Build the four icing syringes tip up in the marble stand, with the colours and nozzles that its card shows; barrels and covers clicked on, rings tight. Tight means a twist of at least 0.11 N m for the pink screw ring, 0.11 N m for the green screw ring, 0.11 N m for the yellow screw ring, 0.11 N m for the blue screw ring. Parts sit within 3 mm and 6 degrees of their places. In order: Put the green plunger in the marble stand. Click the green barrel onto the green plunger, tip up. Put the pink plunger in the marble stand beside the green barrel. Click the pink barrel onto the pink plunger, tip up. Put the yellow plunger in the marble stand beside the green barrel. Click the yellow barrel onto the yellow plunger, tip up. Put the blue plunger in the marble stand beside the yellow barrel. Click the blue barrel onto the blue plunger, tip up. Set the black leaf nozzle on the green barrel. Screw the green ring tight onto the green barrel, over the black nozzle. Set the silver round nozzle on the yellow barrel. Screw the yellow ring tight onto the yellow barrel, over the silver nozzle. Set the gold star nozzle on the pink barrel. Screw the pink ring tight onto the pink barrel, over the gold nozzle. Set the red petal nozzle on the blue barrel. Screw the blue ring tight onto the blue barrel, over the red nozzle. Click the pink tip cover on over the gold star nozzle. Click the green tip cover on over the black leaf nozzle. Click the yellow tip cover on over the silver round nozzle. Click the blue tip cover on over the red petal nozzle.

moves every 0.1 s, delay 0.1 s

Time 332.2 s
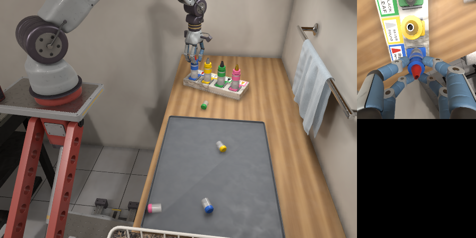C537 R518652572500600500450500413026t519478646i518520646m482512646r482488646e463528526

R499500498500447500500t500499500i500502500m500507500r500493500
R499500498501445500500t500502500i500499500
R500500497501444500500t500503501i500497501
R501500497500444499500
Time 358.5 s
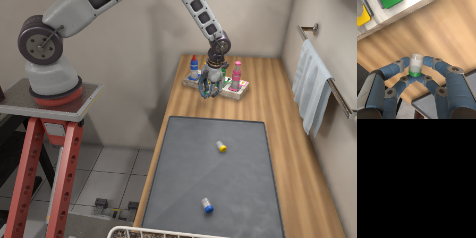C537 R532668523486598513559519421020t518483646i518518646m482504646r482494646e483535497

R507485509515534514500t500521490i500470485m500469479r500529482
R507486509516533515500
R507486509517532516500
R507486508518531517500
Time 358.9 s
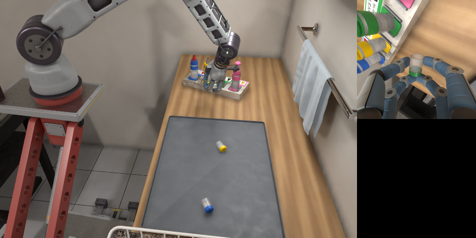C537 R535662528480589542510544411019t518483646i518518646m482504646r482494646e486536489

R506487508518530519500
R506488508519529520500
R506488508520528520500
R506487508520528520500
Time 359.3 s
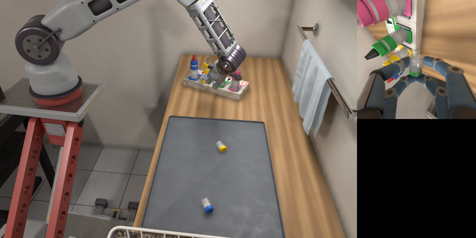C537 R537656532483568571460561432019t518483646i518519646m482504646r482494646e489539481

R505487509520527521500
R505488509521526521500
R505487510522526521500
R505486511522526521500
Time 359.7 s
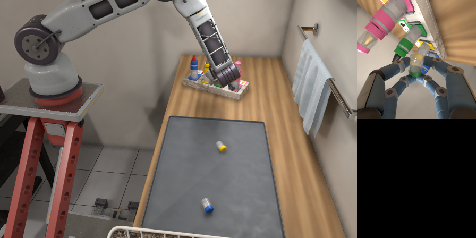C537 R540649537498541591422556473019t518483646i518519646m482504646r482494646e491543475

R505486512523525521500
R506484514523524521500
R508482516524525520500
R509480519525524518500
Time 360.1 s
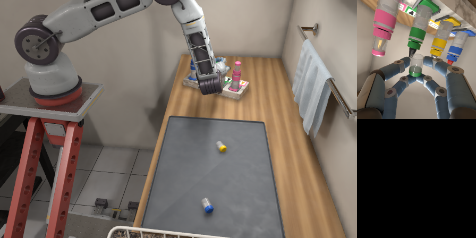C537 R543642542524514596407530519019t518483646i518519646m482504646r482494646e493546477

R512481524523521513500
R513484526520517509500
R510495519512510504500
R505505509505504501500
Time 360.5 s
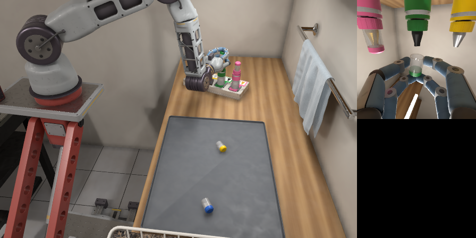C537 R548634552548492587413503549019t518483646i518519646m482504646r482494646e492549489

R502507502t500518493i499473488m500472483r500526485
Rt500514494i499478491m500477487r500520489
Ri499478491
Ri499478491
Ri499478491
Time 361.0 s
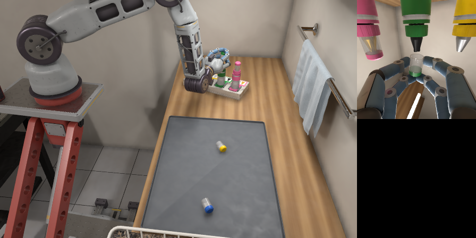C537 R549636553550490586414502550020t518483646i518519646m482504646r482494646e492552492

R499505501498500498500i498478491
R498511502496500495500i498478491
R499517502i498478491
R499519500i498478491
R500517500i498478491
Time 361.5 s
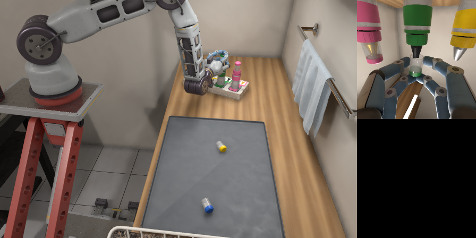C537 R549640553549491586414508550020t518483646i518519646m482504646r482494646e493555493

R500515499i498478491
R501513499t501516493i498477490m500476485r500522487
R501511498i498477490m500476486
R500510499t501518492i498474488m500473483r500525485
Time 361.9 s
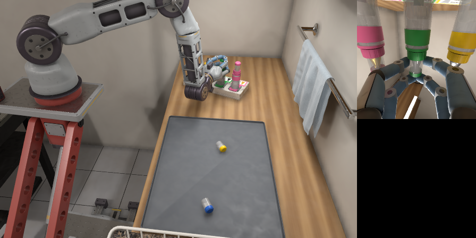C537 R549645553549490586414508550020t518483646i518518646m482504646r482494646e495561493

Rt500521491i500472486m500470481r500527483
R499505500t500522490i500470485m500469479r500529482
R499501500
R499498500
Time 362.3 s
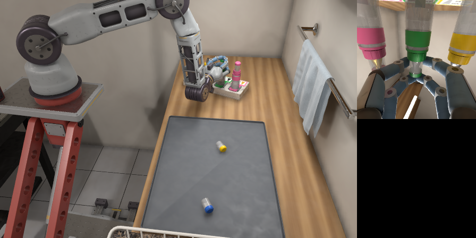C537 R549646553549490586414508550019t518482646i518518646m482504646r482494645e495561493

R499496500
R499496500
hold
hold
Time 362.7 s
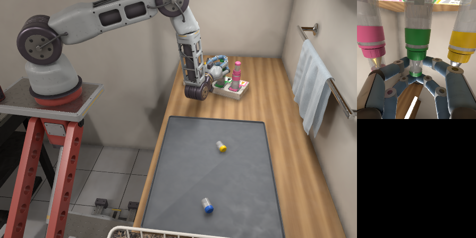C537 R549645553550491586414508550019t518483646i518518646m482504646r482494645e494560492

hold
Rt500511496i500484494m500483491r500516492
Rt499500500i500499500m500499500r500501500
Rt500499500i500501500m500501500r500499500
hold
Rt500500499i500500499m500500499r500500499
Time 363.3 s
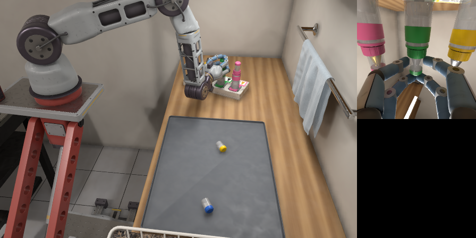C537 R549644553549491586414508550023t518481646i518520646m482506647r482492646e494559492

Rt500499499m500500499r500500499
Rt500495500i500504500m500504500r500496500
Rt500490500i500510500m500511500r500488500
R500501500t500492501i500510501m500515500r500484501
Rt500496501i500505501m500516500
R500501500t500500501
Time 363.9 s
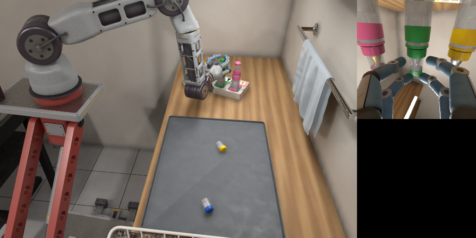C537 R549644553549491586414508550040t518472646i518527646m482515646r482482646e494559492

Rt500502500i500498500
Rt500503500i500497500
Ri500497500
R498500497500500501500
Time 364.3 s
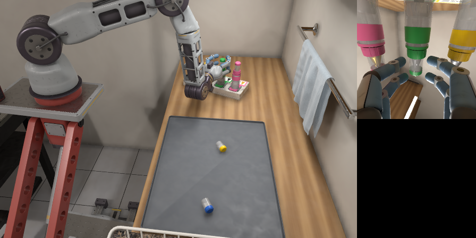C537 R549645553549491586414508550038t518473647i518527647m482525646r482475647e494560492

R494500491499501502500
R492499479497502502500
R491497465493501500500
R493499454486498493500
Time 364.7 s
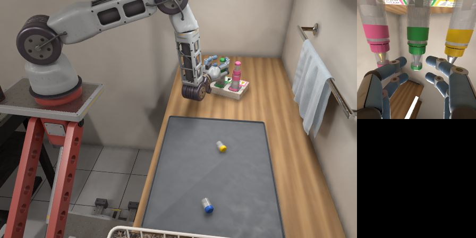C537 R547644547551495586415507551035t518474647i518526647m482526646r482475647e494557490

R495506449478492484500
R497511451474487478500
R499511455474485475500
R499510461476484474500
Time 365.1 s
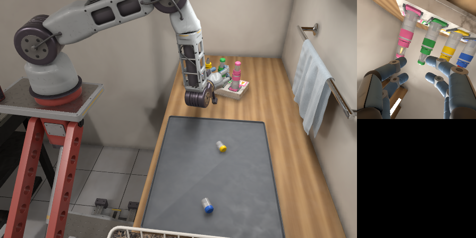C537 R544647527541511591416542533035t518474647i518526647m482526646r482475647e494551472

R500509465477482474500
R500508469477481474500
R500507471477481475500
R499507472478480475500
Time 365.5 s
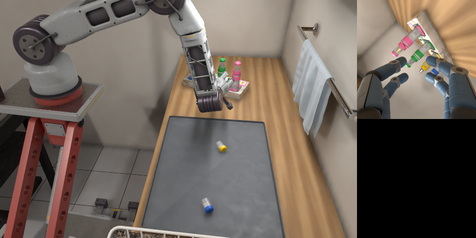C537 R544652513525529593435576494035t518474647i518526647m482526646r482475647e493548459

R499506474479479475500
R500506475479478475500
R499506476480477476500
R499506476480476477500
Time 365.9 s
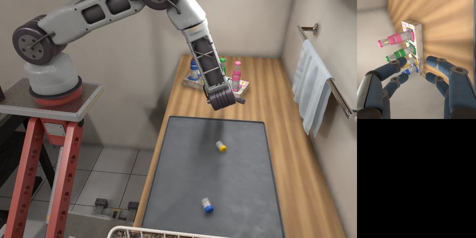C537 R543655501511549586474585455035t518474647i518526647m482526646r482475647e490543454

R499505476480475478500
R499506477481474478500
R499506477482473479500
R499506477482472480500
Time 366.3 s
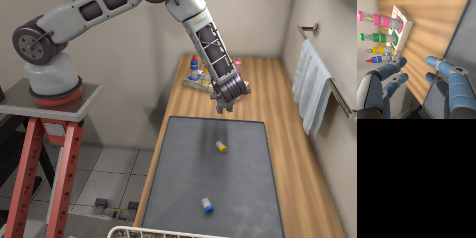C537 R542658491501569572522570432035t518474647i518526647m482526646r482475647e488539453

R499506477482471482500
R499507477483470483500
R499507477483469483500
R498507476483468484500
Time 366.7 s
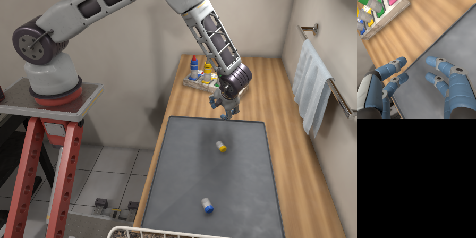C537 R542662480496585552566542438035t518474647i518526647m482526646r482475647e487535455

R498507475484468486500
R498508474485467488500
R498508472485466489500
R498509471485465490500
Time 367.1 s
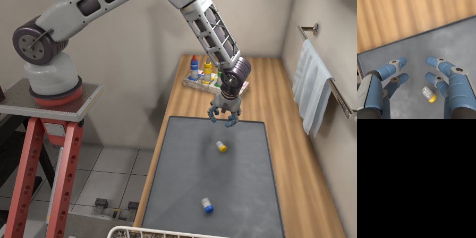C537 R541665469494595530595514471035t518474647i518526647m482526646r482475647e486533457

R497510468486465491500
R497511467487466492500
R497511465488468494500
R498509470490474496500
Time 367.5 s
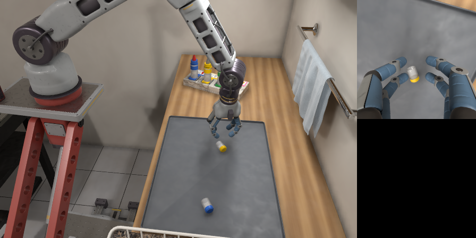C537 R541669455498600509598500520035t518474647i518526647m482526646r482475647e485532456

R498507478493482498500
R498504488496490499500
R499502495
hold
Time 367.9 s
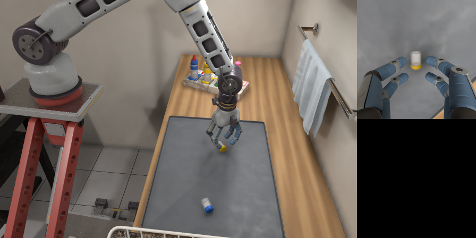C537 R540672446500600500591500542035t518474647i518526647m482526646r482475647e485533454

hold
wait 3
R501499500
hold
hold
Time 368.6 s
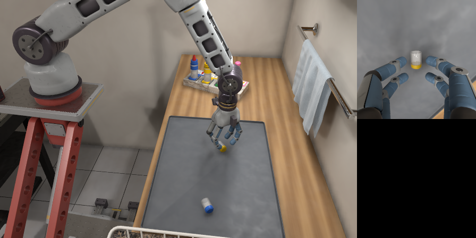C537 R540672446500600500591500542035t518474647i518526647m482526646r482475647e485533454

hold
R499509500
R499517500
R499520500
R500517499500500499500
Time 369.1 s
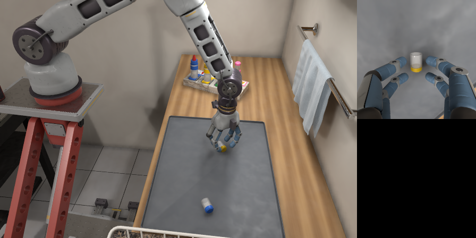C537 R540676446500600500591500542035t518474647i518526647m482526646r482475647e487535454

R500511499
hold
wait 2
Rt500504500i500496500m500497500r500503500
Rt500505500i500495500m500495500r500505500
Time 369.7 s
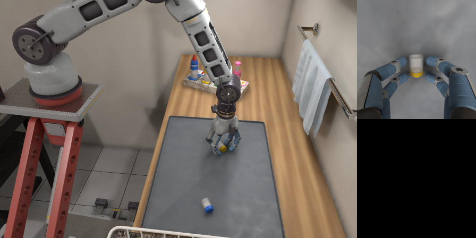C537 R540680446500600500591500542035t518474647i518526647m482526646r482475647e488539453

Rt500505500i500495500r500505500
Rt500505500i500495500m500495500r500505500
Rt500505500i500495500m500495500r500505500
Rt500505500i500495500m500495500r500505500
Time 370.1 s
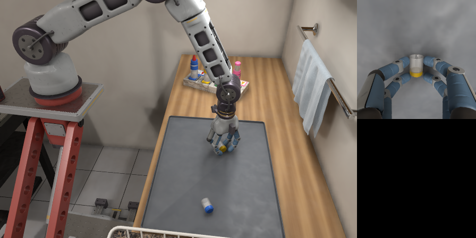C537 R540680446500600500591500542023t518481647i518520647m482520646r482481647e488539453

Rt500500499i500500499m500495500r500505500
Ri500500499m500495500r500505500
Rt500500499m500495500r500505500
Rm500495500r500505500
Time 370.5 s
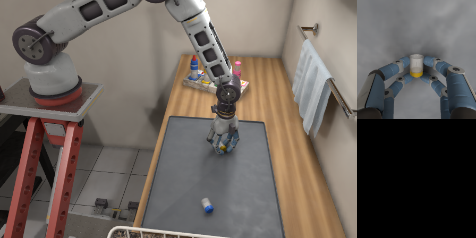C537 R540680446500600500591500542024t518481646i518520647m482514647r482487647e488539453

Rm500495500r500505500
Rm500495500r500505500
Rm500495500r500505500
Rm500494500r500504500
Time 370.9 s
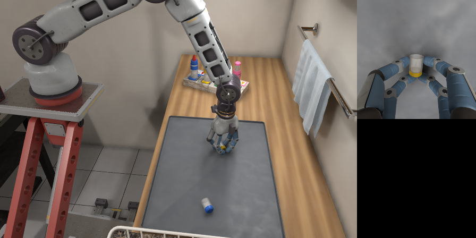C537 R540680446500600500591500542024t518480647i518520646m482510647r482492647e488539453

Rt500505499i500494498m500493497r500506497
Rt500510496i500486495m500486492r500513493
R500500500500501500500t500513495i500482493m500483490r500517490
Rt500515494i500480492m500480489r500519489
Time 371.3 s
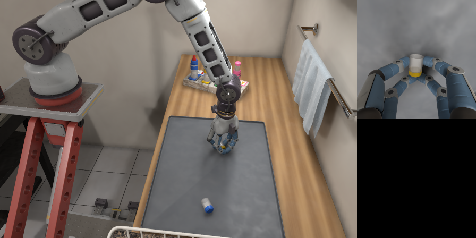C537 R540680446500600500591500542021t518482646i518518646m482507646r482495646e488539453

R500499501t500512495i500482493m500483491r500516491
R500495505500501500500t500509497i500487496m500487494r500512494
R499490512501504500500
R499483525505515502500
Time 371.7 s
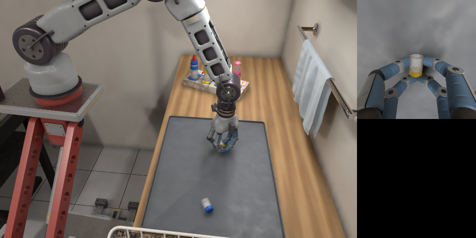C537 R540678447500600500592500540020t518482646i518518646m482506646r482496645e488538454

R499479537510526504500
R499479542513534506500
R498482541514537508500t500512496i500483494m500484492r500515492
R499484539515538510500t500514494i500480492m500481489r500518490
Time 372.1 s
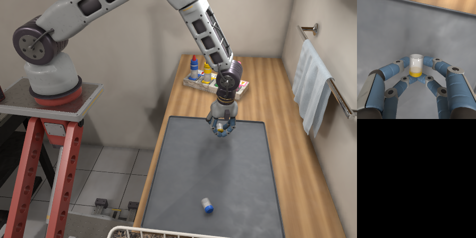C537 R539670463497599514600503502020t518482646i518518646m482506646r482496645e486533458

R499486537516537511500t500516493i500477490m500478487r500521488
R499487534516536513500t500518491i500474488m500475485r500524485
R499488532516536514500t500520491i500471486m500473483r500526483
R499488530517535516500t500521490i500470485m500472482r500528482
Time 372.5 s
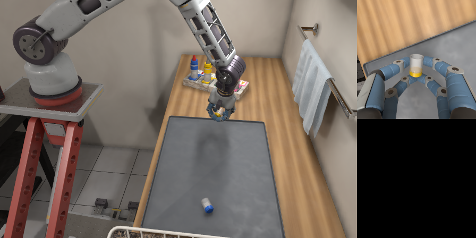C537 R538664478494593537586524454019t518483646i518518646m482506645r482496645e485531460

R498489529518534517500
R499490529518533518500
R498490529518532519500
R498490528518531521500
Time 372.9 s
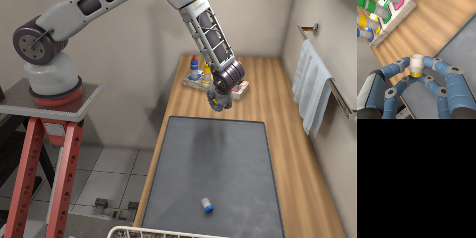C537 R537659492497579561546555430019t518483646i518518646m482506645r482496645e486532459

R498490528519530522500
R498490528519529523500
R497490528519528523500
R498490529520527524500t500518492i500473487m500475485r500524485
